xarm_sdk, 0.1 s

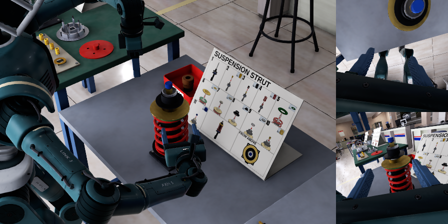R 474 -191 1020, 14 99 1, 99 -14 0, 80. L 411 47 1114, 0 1 -100, -18 -98 -1, 70. Base. Camera 147 -1304 2022, 20 75 -63, 96 -29 -4
right.set_servo_cartesian([473.6, -191.5, 1020.3, 25.7, -89.6, -123.5])
right.set_gripper_position(615)
left.set_servo_cartesian([410.8, 46.9, 1113.5, -179.2, -0.1, -10.5])
left.set_gripper_position(540)
base.move(0.0, 0.0, 0.0)

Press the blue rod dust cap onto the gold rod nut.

right.set_servo_cartesian([473.7, -191.3, 1019.7, 15.6, -89.4, -113.5])
left.set_servo_cartesian([409.3, 47.3, 1112.9, -179.2, 0.3, -10.5])
